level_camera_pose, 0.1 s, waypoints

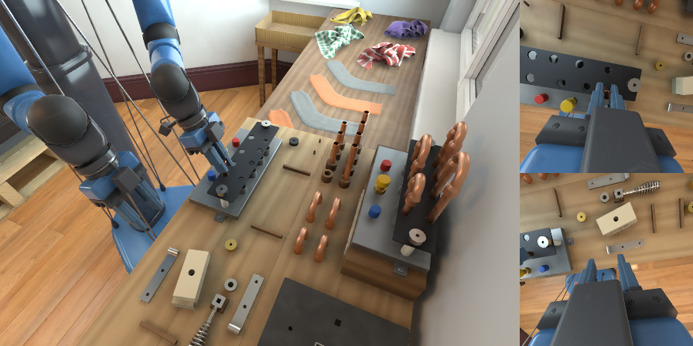R -237 480 320, 34 93 -16, -41 0 -91, 40. L -106 524 487, 38 91 -17, -41 0 -91, 14. Base. Camera 628, -3 75 66, 100 3 0
R441620330534593484459500409040 L473631372538591483459500409014 B500500500

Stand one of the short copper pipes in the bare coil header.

R441620330534593484458500409040 L473632372539591482458500409025 B501500500
